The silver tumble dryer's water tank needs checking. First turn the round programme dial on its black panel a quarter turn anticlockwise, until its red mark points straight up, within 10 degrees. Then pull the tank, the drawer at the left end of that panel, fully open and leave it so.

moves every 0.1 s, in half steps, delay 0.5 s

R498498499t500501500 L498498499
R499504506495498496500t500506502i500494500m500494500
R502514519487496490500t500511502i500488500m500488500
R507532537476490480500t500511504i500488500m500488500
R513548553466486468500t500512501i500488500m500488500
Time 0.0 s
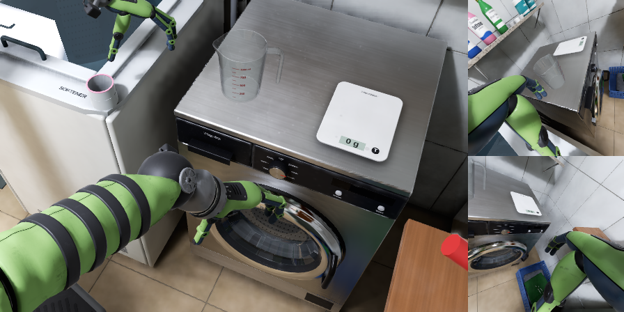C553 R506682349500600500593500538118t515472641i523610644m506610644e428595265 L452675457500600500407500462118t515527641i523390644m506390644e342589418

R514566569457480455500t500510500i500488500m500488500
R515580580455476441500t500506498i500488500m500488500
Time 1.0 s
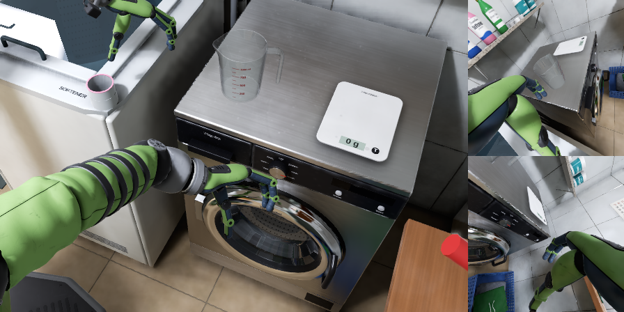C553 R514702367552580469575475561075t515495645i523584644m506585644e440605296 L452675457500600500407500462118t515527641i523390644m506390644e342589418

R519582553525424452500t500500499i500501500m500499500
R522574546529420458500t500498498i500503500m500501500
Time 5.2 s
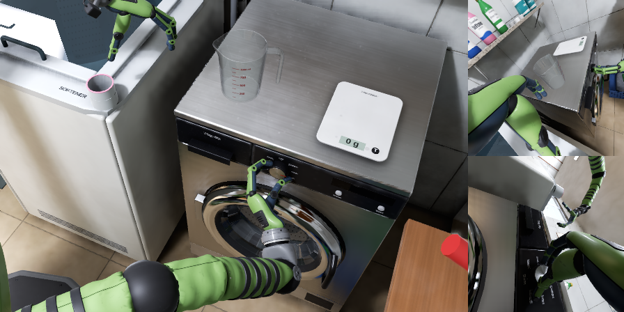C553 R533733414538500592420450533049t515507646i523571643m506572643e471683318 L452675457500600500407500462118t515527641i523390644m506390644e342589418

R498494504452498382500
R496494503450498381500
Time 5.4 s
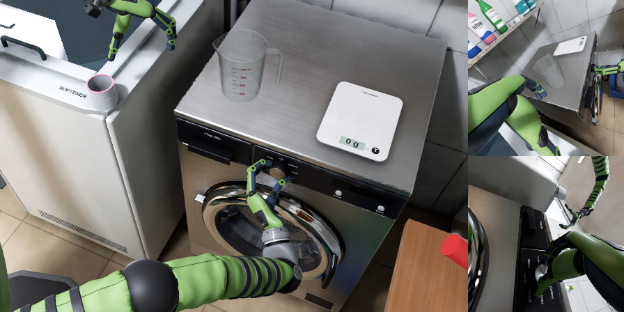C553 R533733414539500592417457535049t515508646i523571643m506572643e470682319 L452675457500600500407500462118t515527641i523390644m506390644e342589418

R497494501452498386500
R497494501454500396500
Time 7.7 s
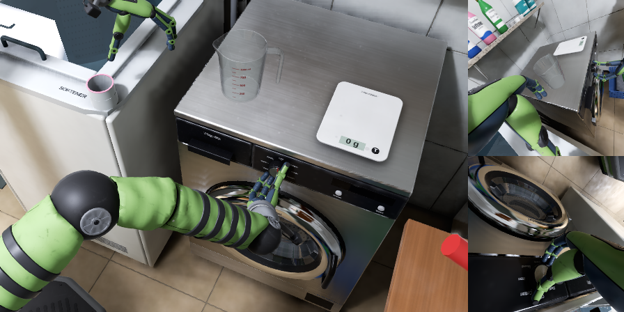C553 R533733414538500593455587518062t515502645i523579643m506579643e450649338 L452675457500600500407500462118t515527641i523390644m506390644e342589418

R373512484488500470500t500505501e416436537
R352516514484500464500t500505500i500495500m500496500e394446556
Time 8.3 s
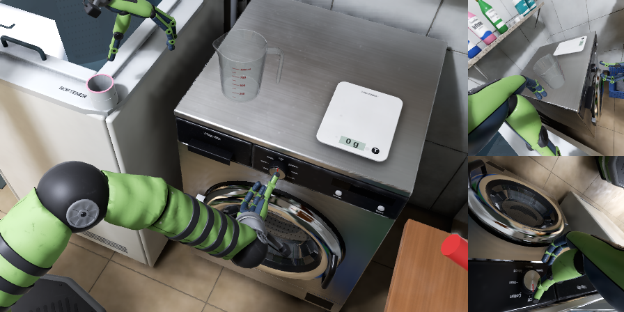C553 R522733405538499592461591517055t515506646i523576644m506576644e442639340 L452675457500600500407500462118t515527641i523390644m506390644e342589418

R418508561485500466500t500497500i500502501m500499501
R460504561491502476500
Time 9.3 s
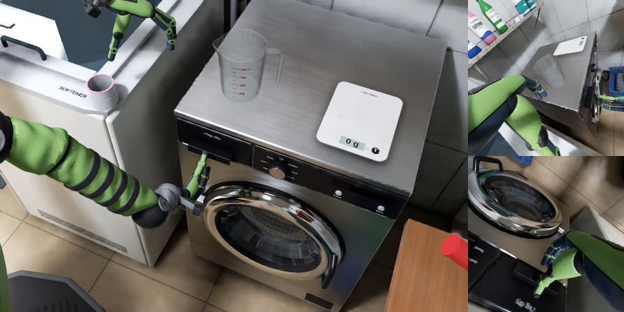C553 R488738426538500592500600500043t515512646i523570644m506571643e408638360 L452675457500600500407500462118t515527641i523390644m506390644e342589418

R500488500t500502500i500500499m500501500
R499490497t500515500i499494497m500497498
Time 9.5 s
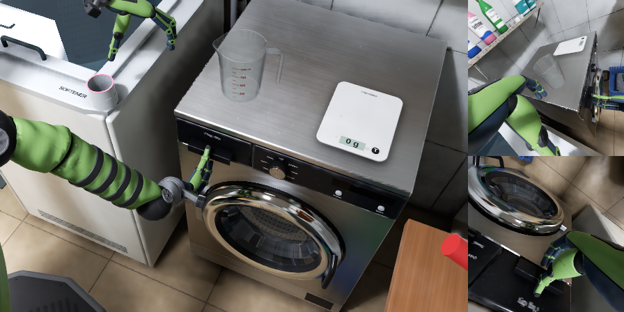C553 R489738429538500592500600500040t515513647i523568644m506569644e408638360 L452675457500600500407500462118t515527641i523390644m506390644e342589418

R499490497t501528499i498487494m500495496
R499492497t502536497i497480493m500490496
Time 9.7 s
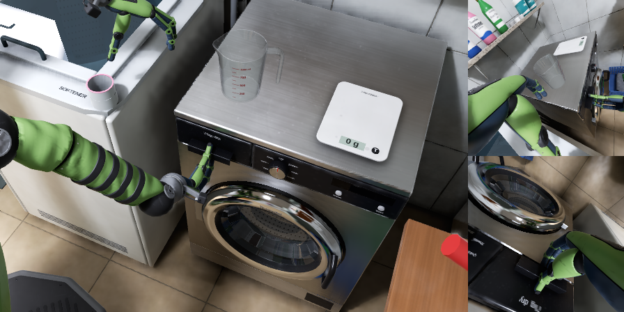C553 R490738431538500592500600500032t515518647i523564643m506566643e409638360 L452675457500600500407500462118t515527641i523390644m506390644e342589418

Ri497479492m500491497
Rt502530496i497476491m500489497
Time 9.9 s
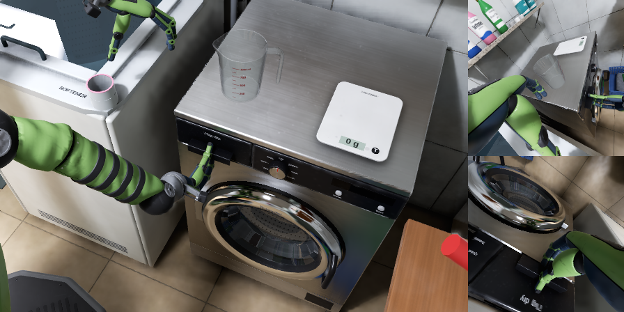C553 R490737431538500592500600500027t515519647i523560644m506562644e409638360 L451675457500600500407500462118t515527641i523390644m506390644e342589418

Rt502527495
Rt502525496
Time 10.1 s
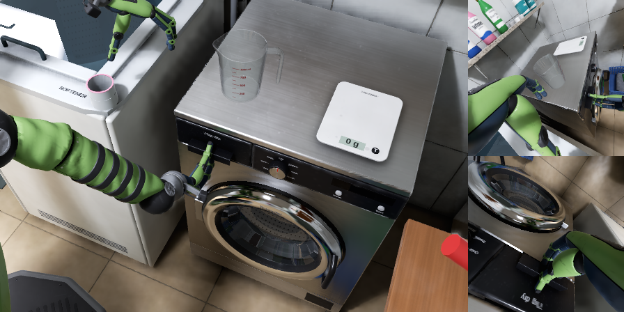C553 R490736432538500592500600500021t515525647i523561643m506562643e409637360 L452675457500600500407500462118t515527641i523390644m506390644e342589418

Rt502524496i497478491m499492496
R498498495t502521498i498482494m499493497
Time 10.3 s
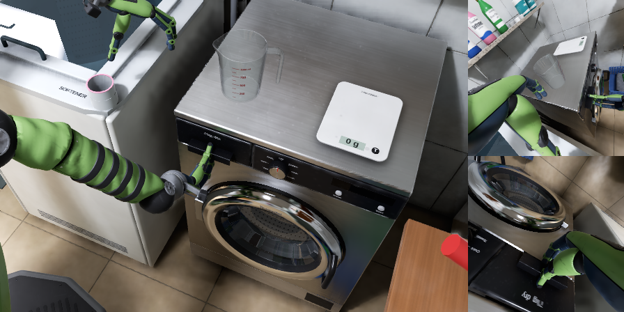C553 R490736432538500592500600500015t515531647i522561643m506560642e409637360 L452675457500600500407500462118t515527641i523390644m506390644e342589418

R494498488t502519498i498483494m499494497
R489498477t502518498i498482494
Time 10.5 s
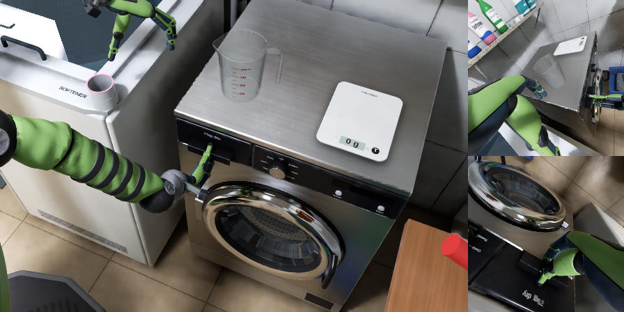C553 R490735432538500592500600501013t515532648i522561643m506559643e409637360 L452675457500600500407500462118t515527641i523390644m506390644e342589418

R482498458t502517498
R475498437t502516498m500495497
R465498415m500495498
R457498395t502516499i498483494
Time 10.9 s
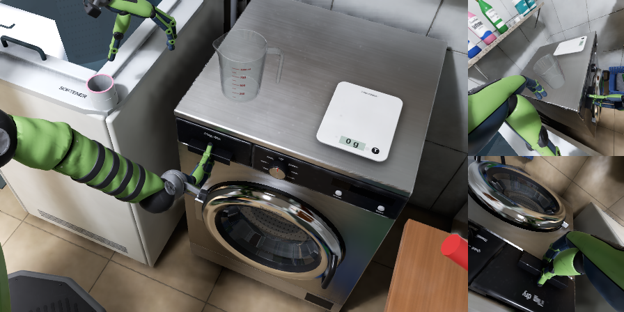C553 R490736432538499592500600501013t515531647i523561644m506558643e409637360 L452675457500600500407500462118t515527641i523390644m506390644e342589418

R450498381i498484494
R448498371t502515499m500496498
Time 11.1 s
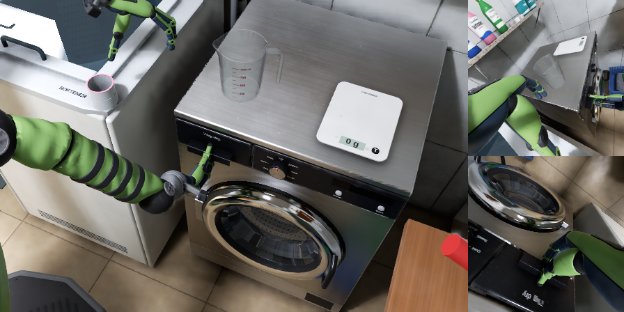C553 R490736431538500592500600501014t515531647i523561644m506558643e408637360 L452675457500600500407500462118t515527641i523390644m506390644e342589418

R448498371
R451498375
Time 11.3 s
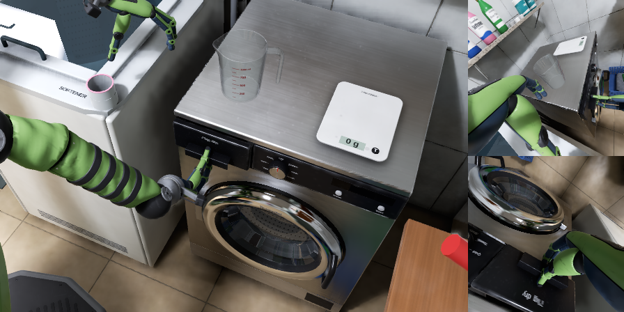C553 R488736427538500592500600501014t515530647i523560644m506558643e407636359 L452675457500600500407500462118t515527641i523390644m506390644e342589418

R456498388t502517499
R461498404
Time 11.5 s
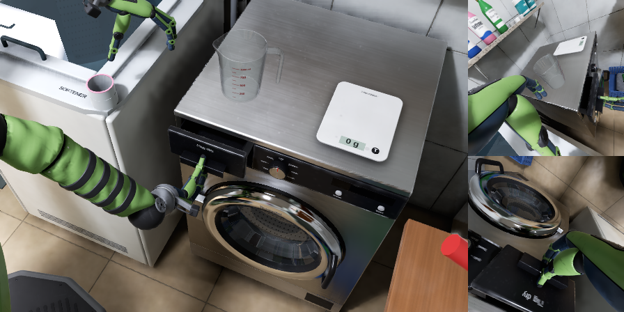C553 R484736418538500592500600500015t515530647i523560644m506558643e405632358 L452675457500600500407500462118t515527641i523390644m506390644e342589418

R470498424
R477498441t502517498i498483493m500495498
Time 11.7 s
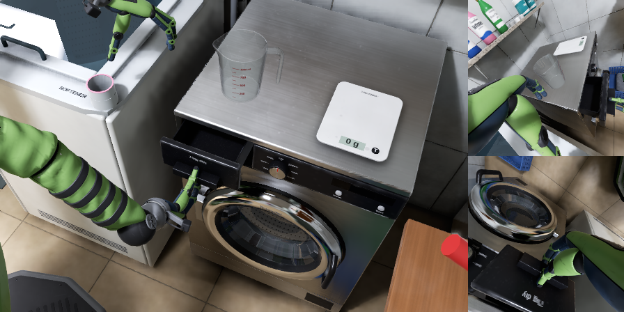C553 R480736408538500592500600500015t515529647i523560644m506558643e404630357 L451675457500600500407500462118t515527641i523390644m506390644e342589418

R484498455t503519498i498482493
R489498468
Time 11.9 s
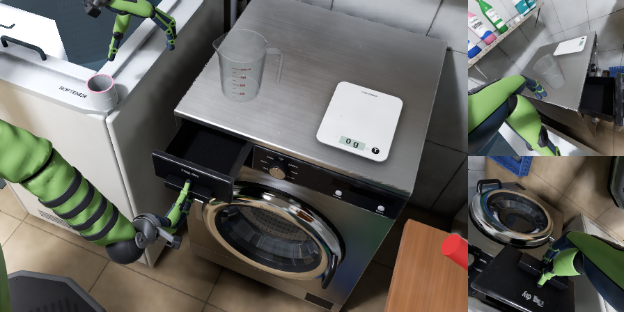C553 R476736399538500592500600500015t515529647i523560644m506558643e404629356 L451675457500600500407500462118t515527641i523390644m506390644e342589418

R494498480
Rt502518498i498483494m499494497
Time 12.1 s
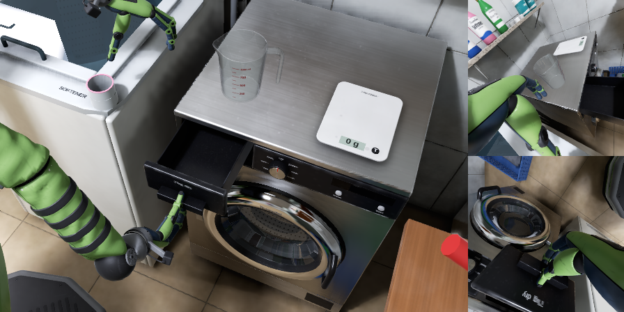C553 R474736393538500592500600500014t515530648i523560644m506558643e404628356 L452675457500600500407500462118t515527641i523390644m506390644e342589418

hold
Rt502516498
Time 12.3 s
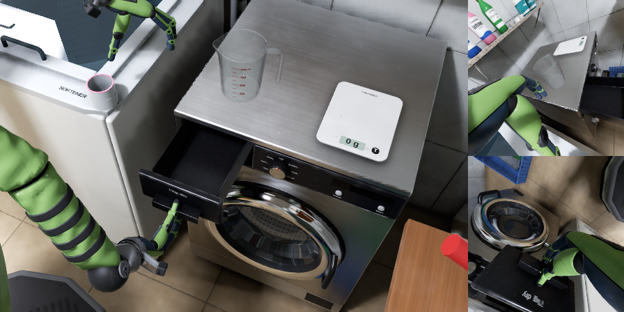C553 R471736387538500592500600501014t515530648i523560644m506558643e404628355 L452675457500600500407500462118t515527641i523390644m506390644e342589418

hold
Rt502514498i497484493m500494497
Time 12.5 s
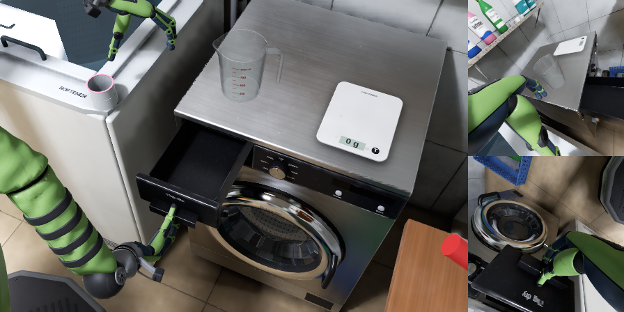C553 R471736386538499592500600501014t515531648i523561644m506559644e405628355 L452675457500600500407500462118t515527641i523390644m506390644e342589418

Rt501511499i498489496m500496498
R497500488t500504500i500496499m500499499
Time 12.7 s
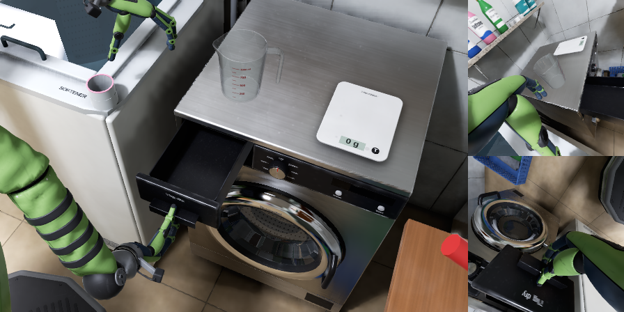C553 R471736386538499592500600501014t515531647i524561645m506559644e405628355 L452675457500600500407500462118t515527641i523390644m506390644e342589418

R498500490497500501500t500500501i501500500m499500500
R498502490t500499501i501500500m500501500
R500504491t500498500i500500499m500501499
R499506493t500497500i500501499m500501499 L499498497
R499508493t500492500i499503499m500504499
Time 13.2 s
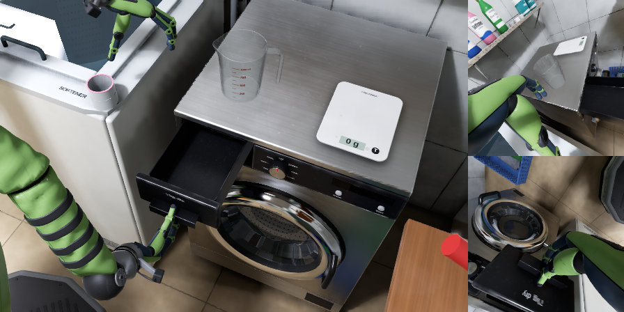C553 R471735386538499592500600502015t515530647i523562645m506560644e405628355 L452675457500600500407500462118t515527641i523390644m506390644e342589418

R498508495t501483499i499509499m500510498
R497508496t500479498i499515498m500514497
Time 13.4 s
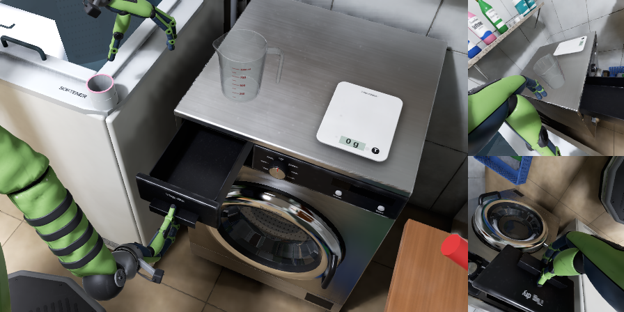C553 R471735385538499592500600501018t515530648i524565645m506562645e405628355 L452675457500600500407500462118t515527641i523390644m506390644e342589418

R498506499t500479497i500515499m500518498
R498506499t500483497i500513500m500515500
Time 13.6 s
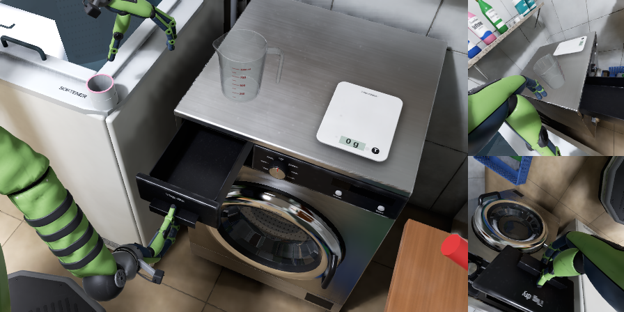C553 R471736385538499592500600501021t515528648i524565645m506563645e405628355 L452675457500600500407500462118t515527641i523390644m506390644e342589418

R494504488497500501500i500506500m500508501
R490502475495500502500i500503500
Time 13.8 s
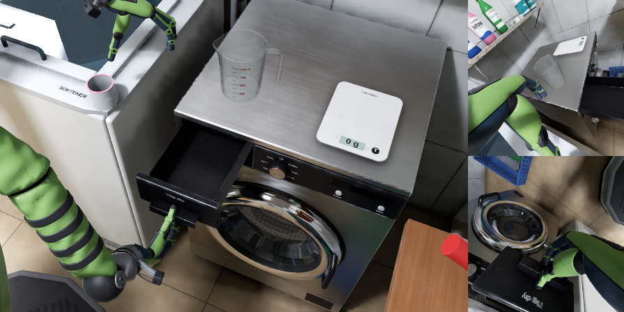C553 R471737384538500592500600501032t515521648i523569644m506567644e405629355 L452675457500600500407500462118t515527641i523390644m506390644e342589418

R481502451484500506500
R474506434475500510500
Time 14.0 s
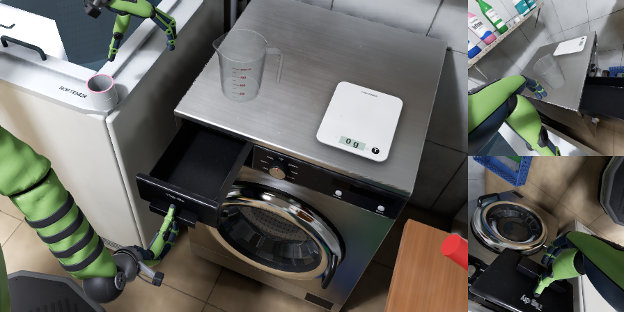C553 R471737384538500592500600500051t515510646i523577643m506575643e405629356 L452675457500600500407500462118t515527641i523390644m506390644e342589418

R466520417459500516500
R464538412448500522500
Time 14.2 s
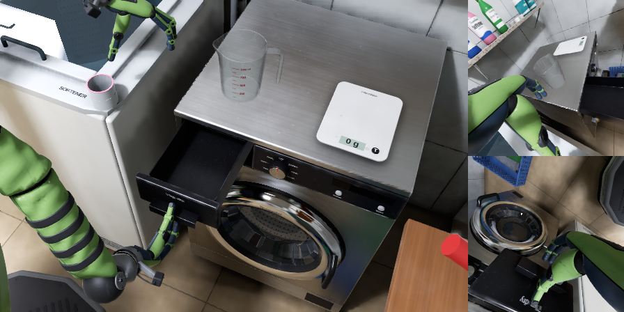C553 R470738384538500592500600500072t515498645i523586644m506586643e406629356 L452675457500600500407500462118t515527641i523390644m506390644e342589418

R469550421445500523500e482470482
R476552438451500519500
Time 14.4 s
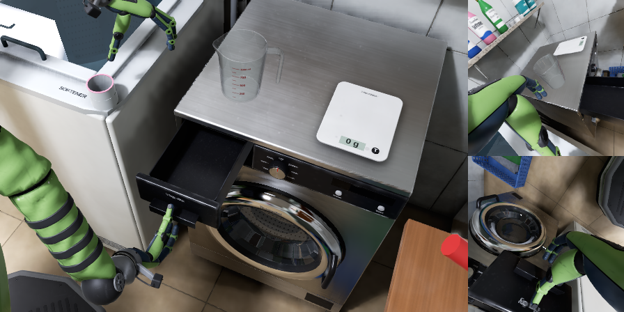C553 R469738381538503592499600497074t515497644i523586643m506586643e405628355 L452675457500600500407500462118t515527641i523390644m506390644e342589418

R483546456463500513500
R490536471473500509500
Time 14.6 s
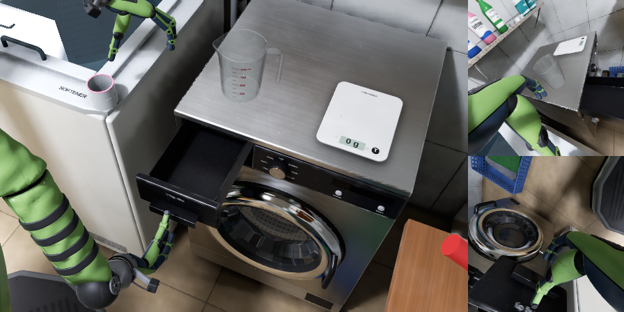C553 R468739377538509592496600491074t515497644i523586643m506586643e405627355 L452675457500600500407500462118t515527641i523390644m506390644e342589418

R494524484
R497512492
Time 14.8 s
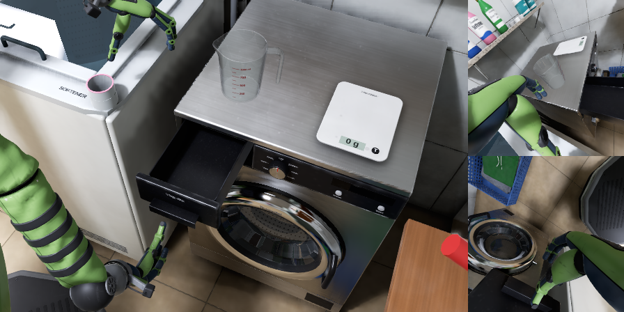C553 R464745369536529589489596474074t515497644i523586643m506586643e403622352 L452675457500600500407500462118t515527641i523390644m506390644e342589418

hold
hold
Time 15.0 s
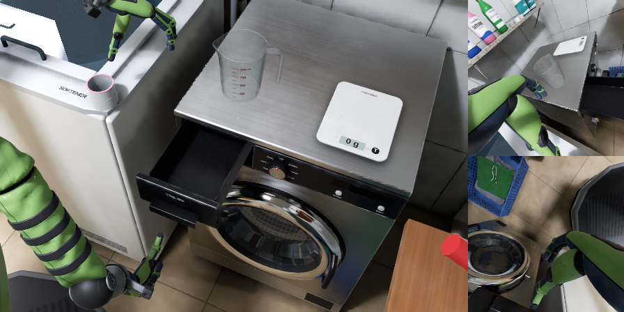C553 R462749365535540585484592463074t515497644i523586643m506586643e402622352 L452675457500600500407500462118t515527641i523390644m506390644e342589418

hold
hold
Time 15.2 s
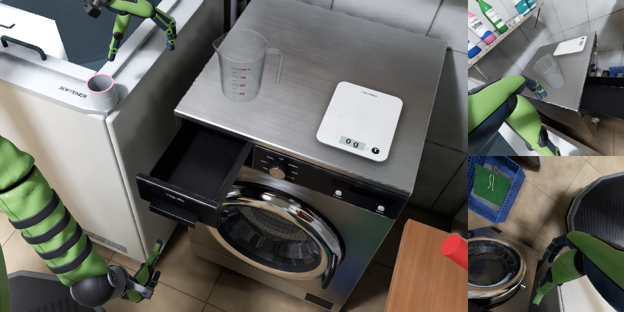C553 R462752363534545583483589459074t515497644i523586643m506586643e402622352 L452675457500600500407500462118t515527641i523390644m506390644e342589418

hold
R498500499
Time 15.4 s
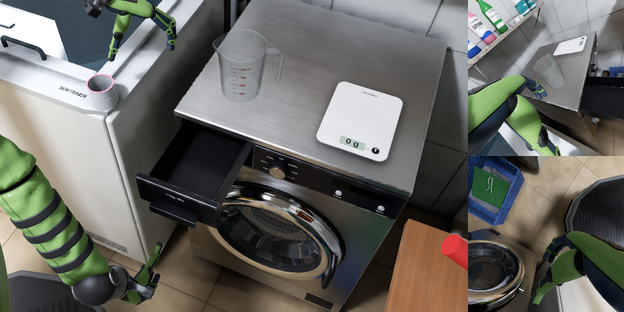C553 R462753363534547582482589457074t515497644i523586643m506586643e402622352 L452675457500600500407500462118t515527641i523390644m506390644e342589418

R497500501
hold
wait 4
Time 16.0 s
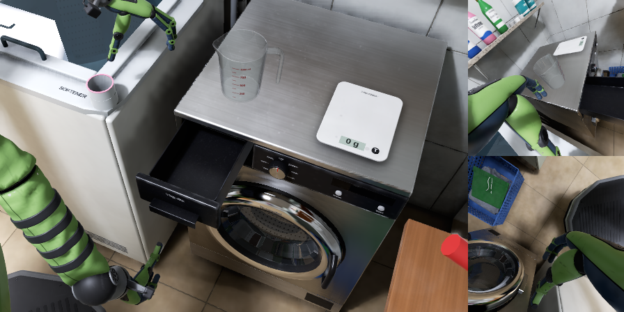C553 R461753363534547582482588457074t515497644i523586643m506586643e402622352 L452675457500600500407500462118t515527641i523390644m506390644e342589418

hold
hold
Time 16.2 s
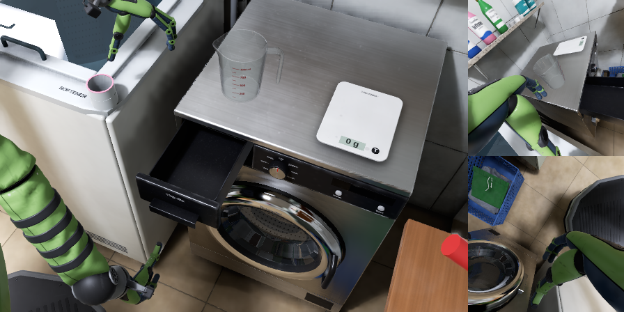C553 R461753363534547582482588457074t515497644i523586643m506586643e402622352 L452675457500600500407500462118t515527641i523390644m506390644e342589418

hold
hold
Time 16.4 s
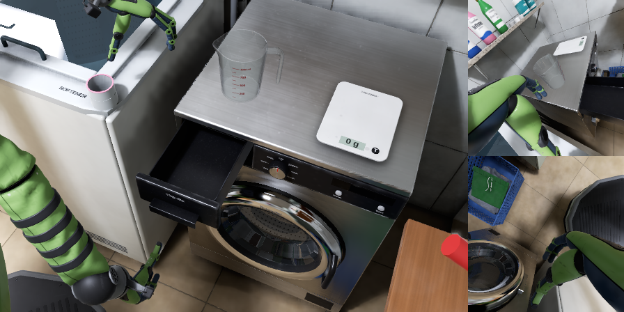C553 R461753363534547582482588457074t515497644i523586643m506586643e402622352 L452675457500600500407500462118t515527641i523390644m506390644e342589418

hold
hold
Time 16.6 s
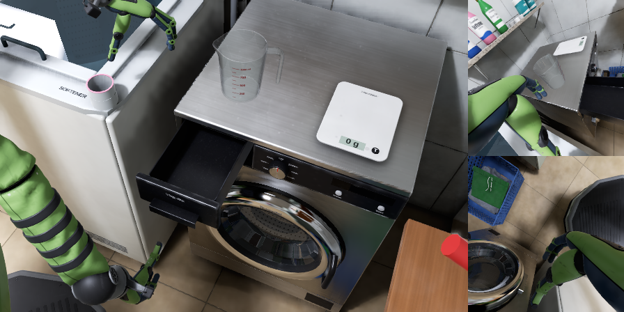C553 R461753363534547582482588457074t515497644i523586643m506586643e402622352 L452675457500600500407500462118t515527641i523390644m506390644e342589418

hold
hold
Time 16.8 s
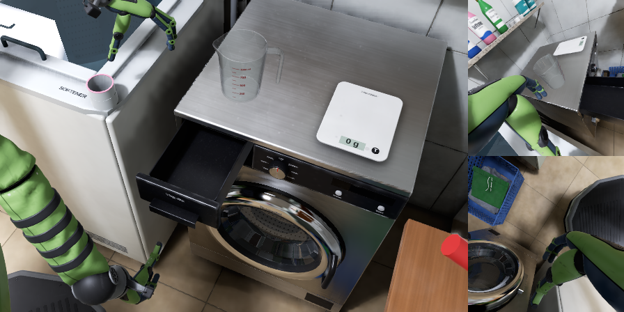C553 R461753363534547582482588457074t515497644i523586643m506586643e402622352 L452675457500600500407500462118t515527641i523390644m506390644e342589418

done
